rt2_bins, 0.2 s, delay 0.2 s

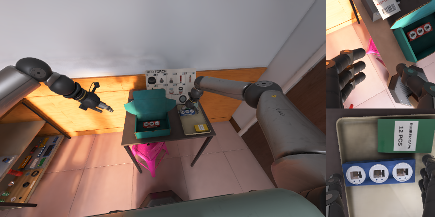R 692 -277 838, 20 2 -98, 5 -100 -1, 126, tips 0 -76 146, 23 74 147, 0 74 147, -23 74 147. L 595 265 1036, 29 -29 -91, -51 -85 10, 50, tips 0 35 145, 23 -33 147, 0 -33 147, -23 -33 147. Base. Camera 136 -9 1489, 68 -8 -73, -12 -99 0

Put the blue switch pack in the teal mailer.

0 128 124 128 128 128 128 0 128 128 128 128 128 128 128 128 128 128 128 128 128 128 128 128 128 128 154 128 128 128 128 128 128 128 128 128 128 128 128 128 128 128
